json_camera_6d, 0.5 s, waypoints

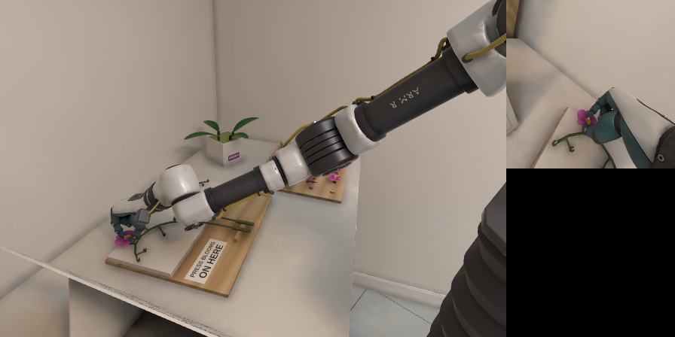R -309 164 697, -26 83 49, -93 -35 10, 5, tips 15 32 124, 16 61 125, 6 44 69, -10 41 61, -21 40 55. Base. Camera 1333, 2 -89 -46
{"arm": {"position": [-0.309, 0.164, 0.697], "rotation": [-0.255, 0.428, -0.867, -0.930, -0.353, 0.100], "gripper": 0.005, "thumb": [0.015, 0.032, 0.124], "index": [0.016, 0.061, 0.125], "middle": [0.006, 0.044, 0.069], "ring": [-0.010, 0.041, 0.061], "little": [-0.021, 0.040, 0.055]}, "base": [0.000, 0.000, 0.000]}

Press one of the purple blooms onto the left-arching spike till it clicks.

{"arm": {"position": [-0.309, 0.164, 0.697], "rotation": [-0.255, 0.428, -0.867, -0.930, -0.353, 0.100], "gripper": 0.013, "thumb": [0.015, 0.028, 0.124], "index": [0.015, 0.066, 0.125], "middle": [0.006, 0.044, 0.069], "ring": [-0.010, 0.041, 0.061], "little": [-0.021, 0.040, 0.056]}, "base": [0.000, 0.000, 0.000]}
